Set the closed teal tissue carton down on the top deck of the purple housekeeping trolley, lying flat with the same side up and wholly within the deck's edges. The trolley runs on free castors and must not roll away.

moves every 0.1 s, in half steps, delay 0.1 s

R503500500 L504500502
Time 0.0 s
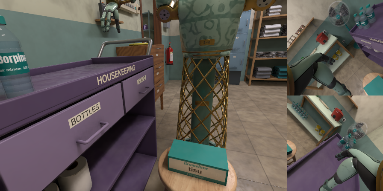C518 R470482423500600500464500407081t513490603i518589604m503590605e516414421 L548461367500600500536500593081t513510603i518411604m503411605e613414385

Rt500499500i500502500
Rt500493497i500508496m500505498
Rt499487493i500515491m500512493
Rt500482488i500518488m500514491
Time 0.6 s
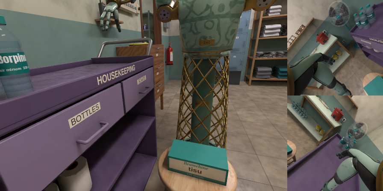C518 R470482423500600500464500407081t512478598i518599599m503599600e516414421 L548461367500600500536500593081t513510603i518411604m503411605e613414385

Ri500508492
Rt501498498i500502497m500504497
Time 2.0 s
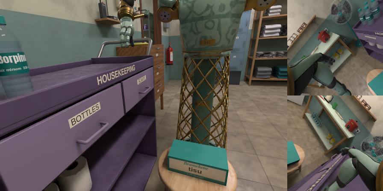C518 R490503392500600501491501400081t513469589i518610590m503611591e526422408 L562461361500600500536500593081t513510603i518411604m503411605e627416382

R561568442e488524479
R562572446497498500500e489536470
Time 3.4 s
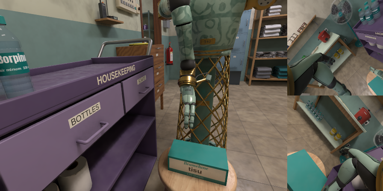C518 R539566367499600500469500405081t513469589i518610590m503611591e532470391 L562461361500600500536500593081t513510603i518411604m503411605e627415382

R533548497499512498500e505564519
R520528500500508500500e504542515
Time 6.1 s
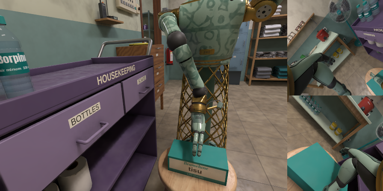C518 R547591366500600500459499409081t513469589i518610590m503611591e532498397 L562471361500600500536500593081t513510603i518411604m503411605e627426383

R495538504e497544528
R498530501t500501501e501536527
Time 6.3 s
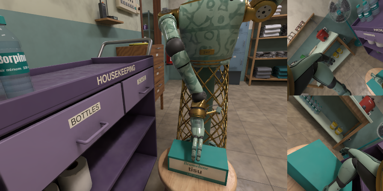C518 R546596367500600500459499409081t513469589i518610590m503611591e531504400 L562471361500600500536500593081t513510603i518411604m503411605e627426383

R498520501t500503502i500498501m500499500e503526520
R500512503t500502502i500498502m500498502
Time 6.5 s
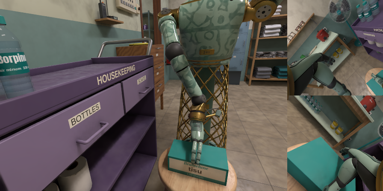C518 R546599367500600500459499409081t513469589i518610590m503611591e531508403 L562471361500600500536500593081t513510603i518411604m503411605e627426383

R500506503t500502501i500498501m500499500
Rt500504503i500497502m500498501
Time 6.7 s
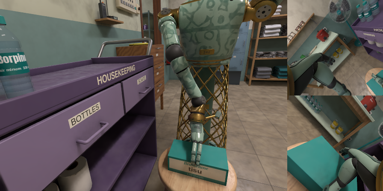C518 R546600367500600499459499409081t513471591i518609591m503610592e532510404 L562471361500600500536500593081t513510603i518411604m503411605e627426383

Rt500499500i500499500m500499500
Rt500502502i500498501m500499501
Rt500502503i500497503m500496504
Ri500498503
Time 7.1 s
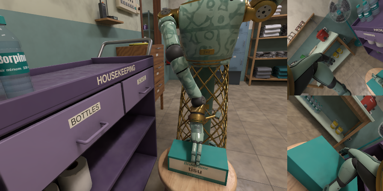C518 R546601367500600499459499409081t513472592i518607592m503608592e532510404 L562471361500600500536500593081t513510603i518411604m503411605e627426383

Rt500503502i500498503m500496504
Rt500502501i500496503m500495503
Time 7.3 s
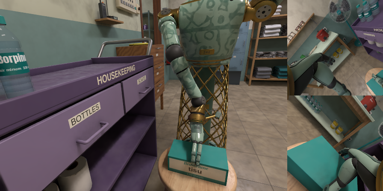C518 R546601367500600499459499409081t513474594i518605594m503606595e532510404 L562471361500600500536500593081t513510603i518411604m503411605e627426383

Rt500502501i500494504m500495503
Rt500502501i500494504m500495503
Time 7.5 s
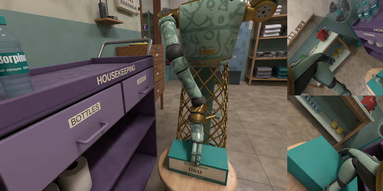C518 R546601367500600499459499409081t513475595i518604595m503604596e532510404 L562471361500600500536500593081t513510603i518411604m503411605e627426383

Rt500502502i500499500m500496503
Rt500498498i500501499m500496503
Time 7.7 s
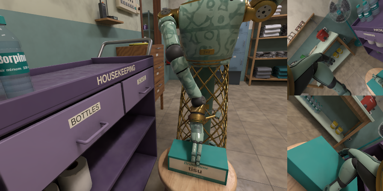C518 R546600367500600499459499409081t513476595i518601597m503601598e532510404 L562471361500600500536500593081t513510603i518411604m503411605e627426383

Rt500499499i500499500m500500501
Rt500503501i500496502m500500499
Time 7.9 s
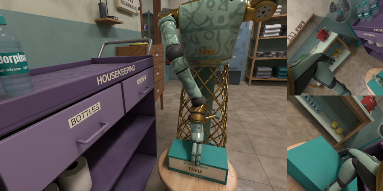C518 R546600367500600499459499409081t513475595i518601597m503599600e532510404 L562471361500600500536500593081t513510603i518411604m503411605e627426383

Rt500507504i500493504m500499500
Rt500509505i500493504m500497500
hold
Ri500493503m500496501
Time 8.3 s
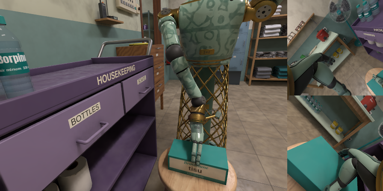C518 R546600367500600499459499409081t513478597i518599598m503599600e532510404 L562471361500600500536500593081t513510603i518411604m503411605e627426383

Rt500506503i500492504m500496502
hold
Ri500493503
R500492503e500492500 L500492503e500494497
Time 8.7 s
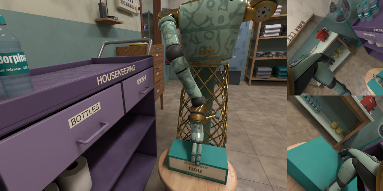C518 R546600367500600499459499409081t513479597i518598599m503598600e532510404 L562471361500600500536500593081t513510603i518411604m503411605e627426383

R500478503502500499500e500478500 L500478503e500480497
R498464501e500464500 L500464503e499466498
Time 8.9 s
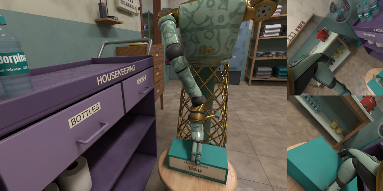C518 R546599367500600499459499409081t513479598i518598599m503598601e532509404 L562469361500600500536500593081t513510603i518411604m503411605e627425383

R498452501e496454495 L501454504e499460498
R500444503e493448491 L499448506e499460498
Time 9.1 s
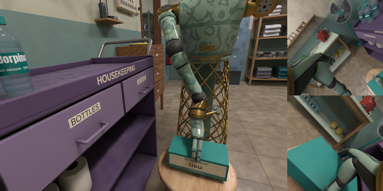C518 R546595367500600500459500409081t513480598i518598599m503598601e532505404 L562465361500600500536500593081t513510603i518411604m503411605e627421383

R500450503e496454495 L498454504e498460497
R500456503e500458500 L498458501e498460497
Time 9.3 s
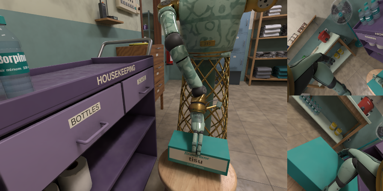C518 R546588367500600500459500409081t513480598i518598599m503598601e531499403 L562459362500600500536500593081t513510603i518411604m503411605e627417383

R500460503e501462502 L498462501e498460497
R498460501t499503501i499493503m500496501e501462502 L500462503e498462497
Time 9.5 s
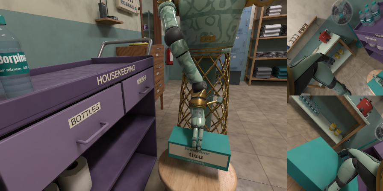C518 R546584367500600500459500409081t513480598i518598599m503598601e531494403 L562454361500600500536500593081t513510603i518411604m503411605e627412383

R500460503e500460500 L500460503e498462497
R500460503e501462502 L498462504e498462497
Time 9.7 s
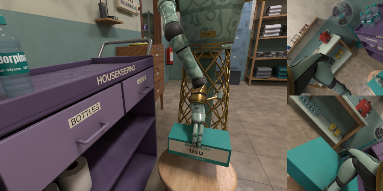C518 R546580366500600500459500409081t513480598i518598599m503598601e531490403 L562450361500600500536500593081t513510603i518411604m503411605e627407383

R500464503e502466506 L499466506e499462496
R500474503e507474512 L500474503e498466494
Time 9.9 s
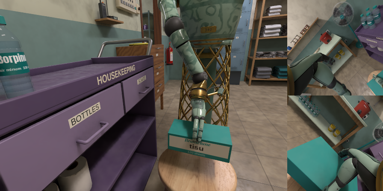C518 R546575367500600500459500409081t513480598i517598599m503598601e531486403 L562446361500600500536500593081t513510603i518411604m503411605e627403383

R498486501e506488508 L500488503e498482494
hold
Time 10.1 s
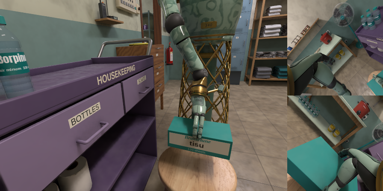C518 R546573367500600500459500409081t513480598i517598599m503598601e532483404 L562443361500600500536500593081t513510603i518411604m503411605e627399383

hold
hold
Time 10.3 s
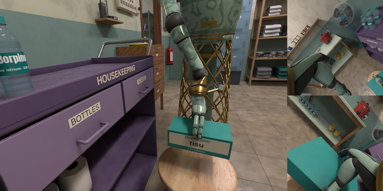C518 R546573367500600500459500409081t513480598i517598599m503598601e532482404 L562444361500600500536500593081t513510603i518411604m503411605e627398382

R500498503t498502501i500492503m501495501
R500496503
R495480504
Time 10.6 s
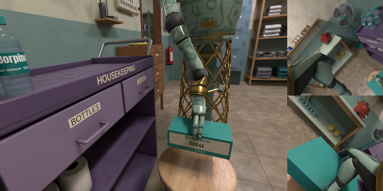C518 R546573366500600500459500409081t513480598i517598599m503598601e532482404 L562444361500600500536500593081t513510603i518411604m503411605e627398383

R490460500
R486442498
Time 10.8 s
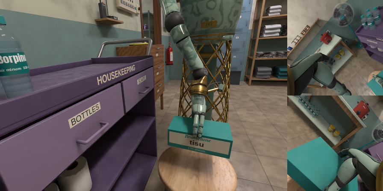C518 R546571367500600500459500409081t512479598i518598599m504597601e531481403 L562444361500600500536500593081t513510603i518411604m503411605e627398383

R484428499
R480414500
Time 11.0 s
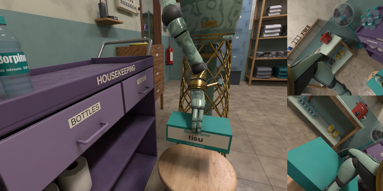C518 R545565366500600500459500409081t512479598i518597599m504597601e527475399 L562444361500600500536500593081t513510603i518411604m503411605e627398383

R477404500500498500500
R476398498
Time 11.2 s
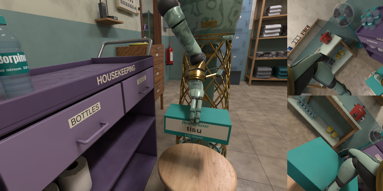C518 R542556366500600499459500409081t512479598i518597599m504597601e523466395 L562444361500600500536500593081t513510603i518411604m503411605e627398383

R478398497t500503501
R477398500
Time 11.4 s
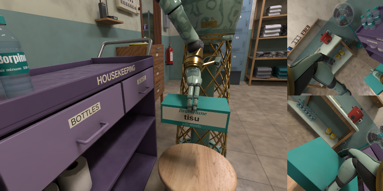C518 R540545365500600499460499408081t512479598i518597599m504597601e519456393 L562444361500600500536500593081t513510603i518411604m503411605e627398383

R476398501e464408513
R471400502
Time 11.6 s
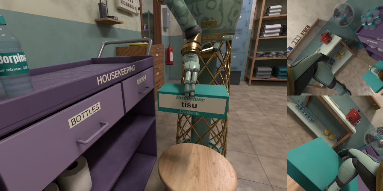C518 R537533365500600499460499408081t513479598i518598599m504597601e516445393 L562444361500600500536500593081t513510603i518411604m503411605e627398383

R465402504500498500500
R458406508
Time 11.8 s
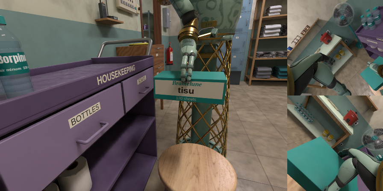C518 R534522365500600499460500408081t513480598i518598599m504597601e511434395 L562444361500600500536500593081t513510603i518411604m503411605e627398383

R450410514
R438418521501500502500
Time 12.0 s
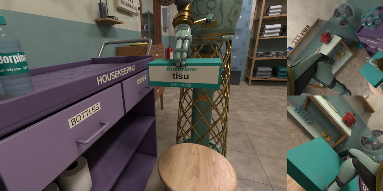C518 R530511365501600499461500408081t513480598i518598599m504597601e507424400 L562444361500600500536500593081t513510603i518411604m503411605e627398383

R428428525
R421442531e451456587
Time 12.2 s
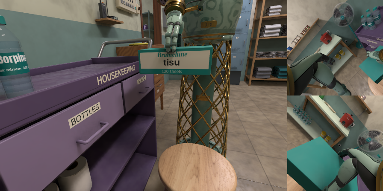C518 R523502367500600500461500408081t513480598i518598599m504597601e503415408 L562444361500600500536500593081t513510603i518411604m503411605e627398383

R415454538
R409466543
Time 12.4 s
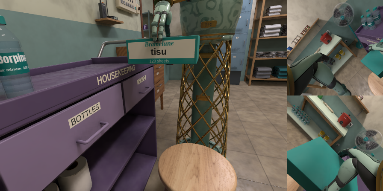C518 R514495370501600500461500408081t513480598i518598599m504597601e497410418 L562443362500600500536500593081t513510603i518411604m503411605e627398383

R408478544500498503500
R407488547
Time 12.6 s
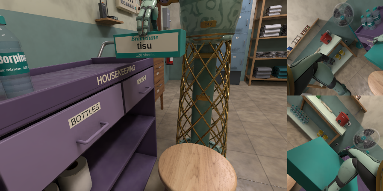C518 R504492375501600500461500408081t513480598i518598599m504597601e493407429 L561443362500600500536500593081t513510603i518411604m503411605e627398383

R406496548501500502500
R406502548
